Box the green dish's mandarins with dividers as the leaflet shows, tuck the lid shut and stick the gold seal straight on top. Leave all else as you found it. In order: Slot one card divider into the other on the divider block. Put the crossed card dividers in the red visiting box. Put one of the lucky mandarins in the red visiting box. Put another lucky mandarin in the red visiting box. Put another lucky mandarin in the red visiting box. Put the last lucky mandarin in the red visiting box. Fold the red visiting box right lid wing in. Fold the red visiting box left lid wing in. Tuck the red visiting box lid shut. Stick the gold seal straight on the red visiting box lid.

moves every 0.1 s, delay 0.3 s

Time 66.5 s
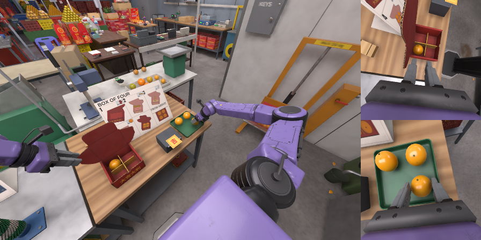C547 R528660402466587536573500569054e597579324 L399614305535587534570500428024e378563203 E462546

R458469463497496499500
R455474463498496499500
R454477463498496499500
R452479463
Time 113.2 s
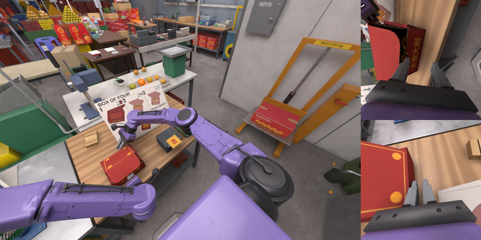C547 R411659341449571451431500572015e509590333 L447653297454574549552567447055e407562253 E462546

L500501499500500501500
L500500500
hold
hold
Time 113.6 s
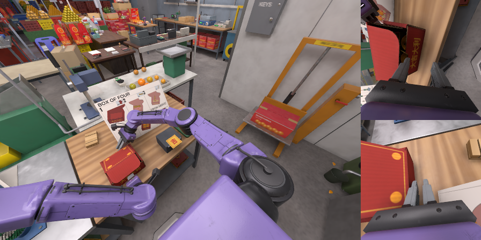C547 R411659341449571451431500572015e510590333 L447654296454574549552567447055e407562253 E462546

L493502505
L486504511
L480506516
L480507516
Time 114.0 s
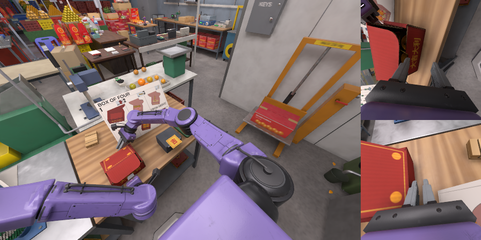C547 R411659341449571451431500572015e509590333 L447654297454574549551567447055e407562254 E462546

L483509514
L487512512
L490514510
L491514509
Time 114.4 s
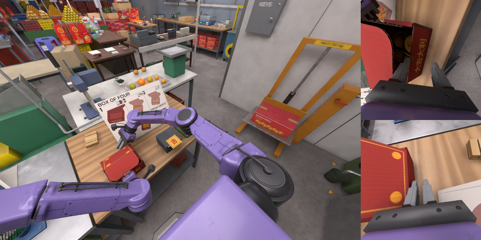C547 R411659341449571451431500572015e510590333 L440656303454574548551567447055e404564251 E462546

L493512507
L495511505
L496507504
L495507505
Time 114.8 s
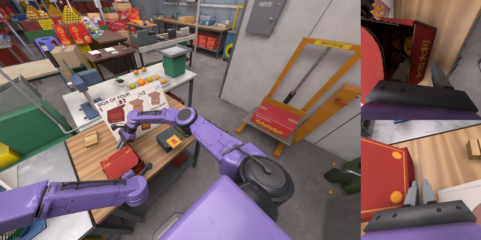C547 R411659341449571451431500572015e509590333 L436661306453574549551567447056e403568251 E462546

L493507507
L492507509
hold
L496504502
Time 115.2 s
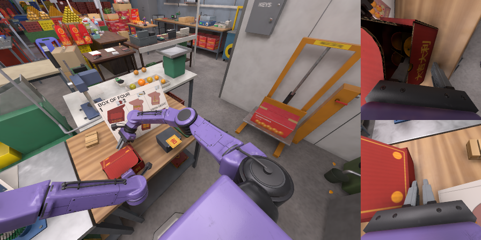C546 R411659341449571451431500572015e509590334 L435662308453573549550569447056e403568252 E462546

hold
hold
hold
hold
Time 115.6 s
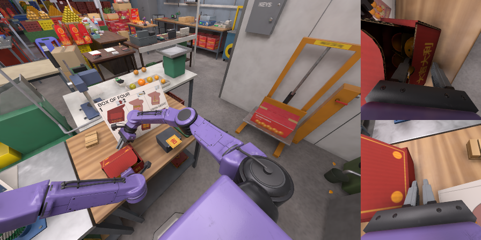C546 R411659341449571451431500572015e509590334 L434662309453573550550568447056e403569252 E462546

hold
L502500498498500498505
L505497498
L509494500
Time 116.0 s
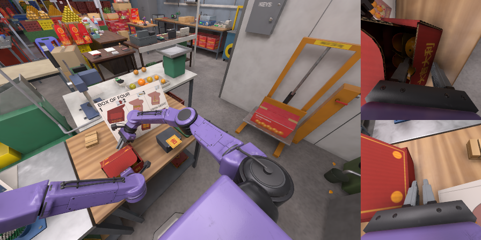C546 R411659341449571451431500572015e509590333 L433662309453573550550569447056e403569251 E462546

L512494502
L512498503
L508502504
L503506503
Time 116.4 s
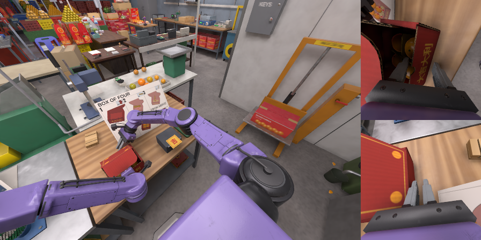C546 R411659341449571451431500572015e510590333 L436661309454574549551567446061e404568252 E462546

L499506502
L497506502
L496504503
L495504504
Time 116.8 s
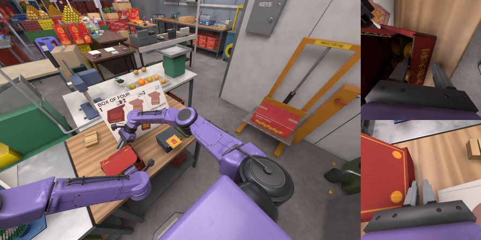C546 R411659341449571451431500572015e509590333 L438662310454574549551567447062e405569253 E462546

L495503504
L495503504
L496503503
L497503502
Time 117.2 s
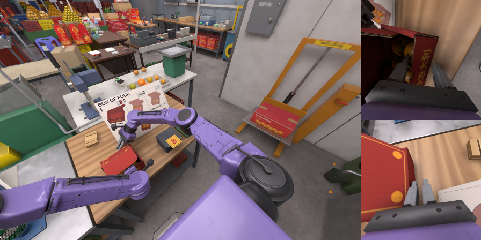C546 R411659341449571451431500572015e509590333 L437662311454574549551568447062e405569253 E462546

hold
hold
hold
L498503501
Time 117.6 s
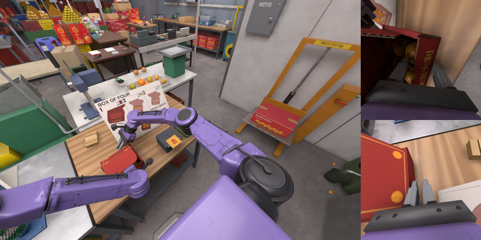C546 R411659341449571451431500572015e509590333 L436661312454574549551568447062e404569253 E462546

L497503502
L496503503
L497503502
L498500500e496503497
L501496497
L508489489
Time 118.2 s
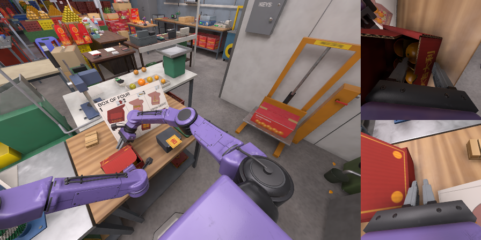C546 R411659341449571451431500572015e509590333 L435661313454574549551568447062e404569253 E462546

L515481479500500500497
L524477468500500500500
L528476463500499500495
L530473462499499500500
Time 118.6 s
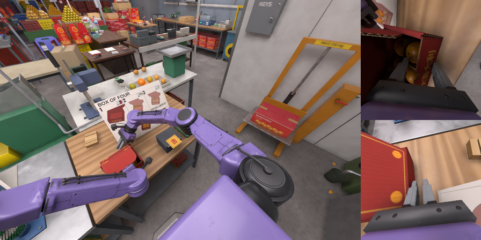C547 R411659340449571451431500572015e510589333 L437659310454574549552567446061e404567251 E462546

L528468465498500499497
L519457476496500497500
L508448489495500495497
L495444504494499494500
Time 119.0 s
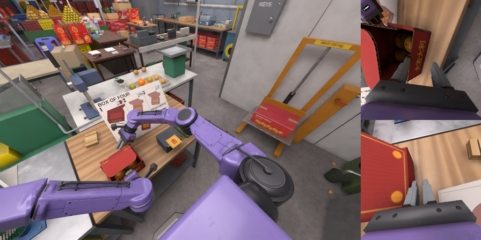C547 R411659341449571451431500572015e509590333 L447649298454575548552567447052e407559252 E462546

L485448514493499494500
L475461526492500493500
L467475535492500493500
L461487541493500493500
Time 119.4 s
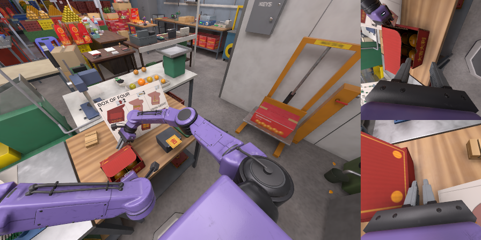C546 R411659341449571451431500572015e509590333 L449631294459580544556560443049e400550242 E462546

L461493540494500494500
L473496527496500496500
L487498513
hold
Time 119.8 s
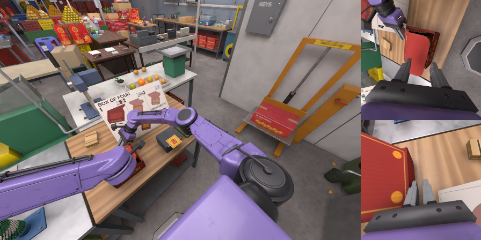C547 R411659341449571451431500572015e510590333 L437622307466587535561549437049e394551235 E462546

hold
hold
L503508497
L505516495
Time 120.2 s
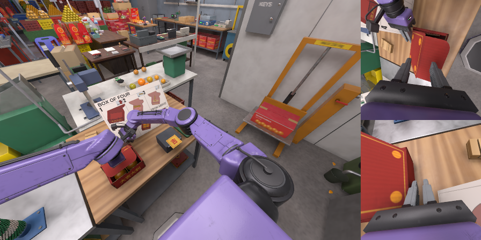C547 R411659341449571451431500572015e509590333 L432621312468589533562546436049e393552235 E462546

L503522496e498514505
L498522501
L494522506
L491520509
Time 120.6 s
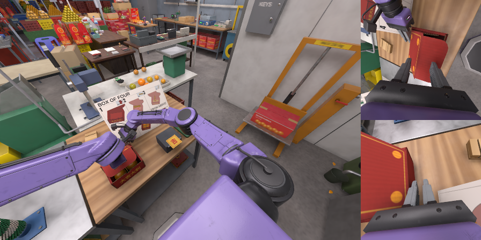C547 R411659341449571451431500572015e510590333 L433625311468589533562546436049e393554236 E462546

L493514508
L495509505
L498507502
L498509501
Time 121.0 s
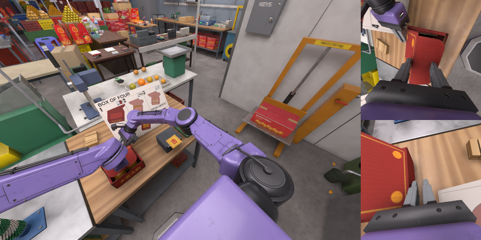C546 R411659341449571451431500572015e510590333 L431632313468589533562546436049e393559238 E462546

L498511501
L498513501
L499515500500500500500
L500516500500500500497
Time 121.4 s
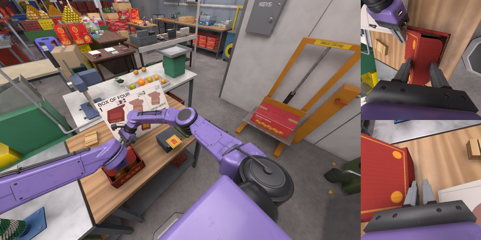C546 R411659341449571451431500572015e509590333 L430635314469589533562546436049e392561238 E462546

L501516499
L501515500
L501513500
L500512500500500500523
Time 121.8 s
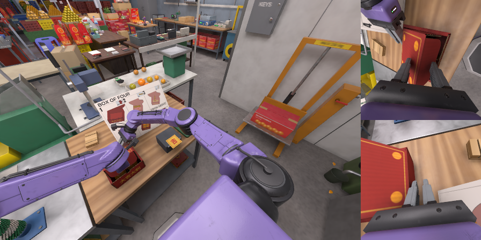C546 R411659341449571451431500572015e509590333 L430640314469589533562545436047e393563240 E462546

L500508500
hold
hold
L501500499
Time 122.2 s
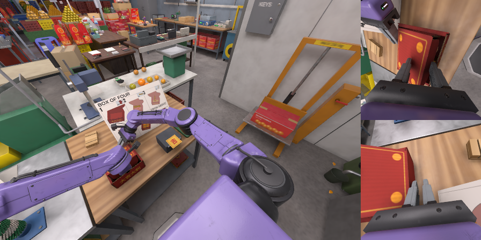C547 R411659341449571451431500572015e509590333 L431645314468589533562546436067e393565240 E462546

hold
hold
hold
L504503496
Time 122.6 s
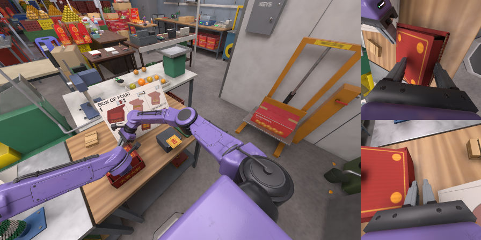C547 R411659341449571451431500572015e510590333 L431646313468589533562546436070e393565240 E462546

L507506492
L509510491
L507512493
L504510496
hold
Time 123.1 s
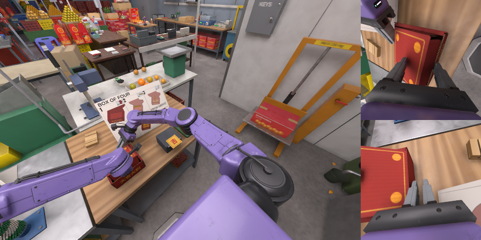C547 R411659341449571451431500572015e510590333 L432647312468589533562546436070e393566241 E462546

hold
hold
L502506498
L503511497
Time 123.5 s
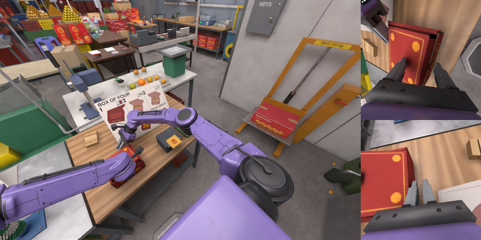C547 R411659341449571451431500572015e510590333 L433650311468589533562546436070e394567241 E462546

L503514496
L502513497
L502512498
L501510498
L501507499
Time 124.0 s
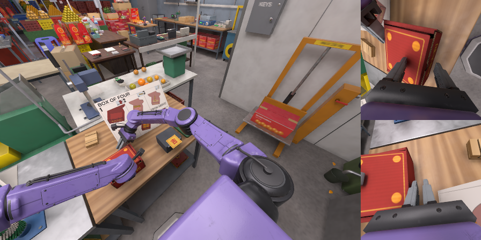C547 R411659341449571451431500572015e510590333 L434653310468589533562546436070e394569242 E462546

hold
hold
R495489505 L500481500
R492478511501500501500 L500461500499500498474
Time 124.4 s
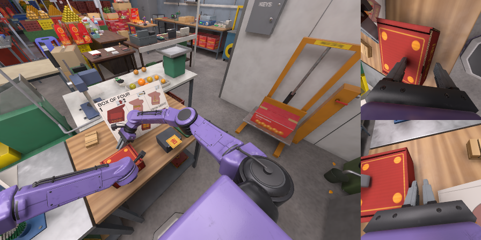C546 R411659341449571451431500572015e509590333 L435656309468589533562546436070e394571243 E462546

R498463520505498505500 L496448502500501492500
R512458525509496510500 L492450503499502485460
R531462528512494514500 L487454505499502480472
R545472525513493515513e568481527 L483457507499503479475
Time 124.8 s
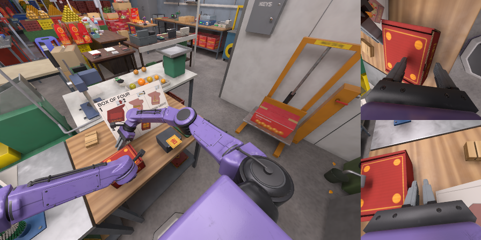C547 R409654343448570451431499572015e509587333 L435648309469589533562545436049e393565239 E462546

R555483521513493515500 L478461509500503479500e480509463
R559489516513493516500 L474465510500503479500
R560494512513492516500 L470470510501503479500
R559496509513492515500 L468474510501504479500
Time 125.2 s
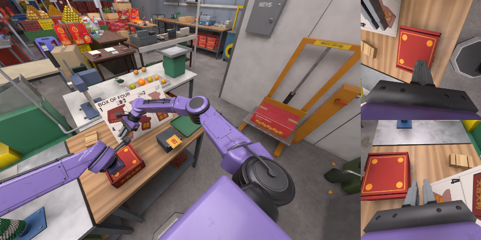C547 R421642353440568458428476565028e530579343 L430632311492594533569529433000e384565225 E462546

R559499507512491515500 L467479511501504479500
R558500505512491515500 L470484511501504480500
R557501504512491516500 L480491508501502486500
R555501502512491516500 L491496503
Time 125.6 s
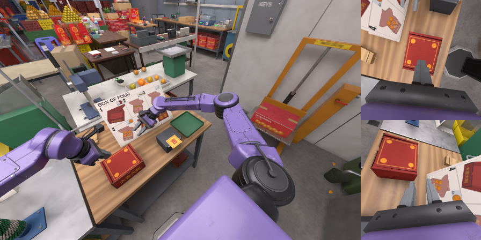C546 R442639357431562464430452552028e557580344 L419621315519593533571510430000e380569217 E462546

R555502500512491516500
R554501499512491515500
R553502499512491515500
R551502498512491516500
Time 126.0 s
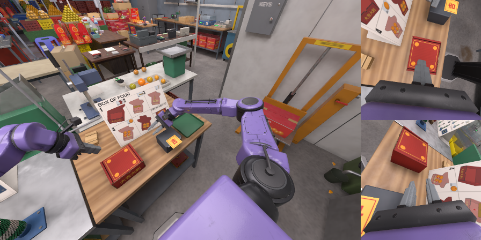C547 R463639359423553465437431536028e577583337 L412617317534588533570500428000e380571216 E462546

R550502497512491516500
R549501496511491516500
R549500495511491516500
R548501495511490516500 L500500500
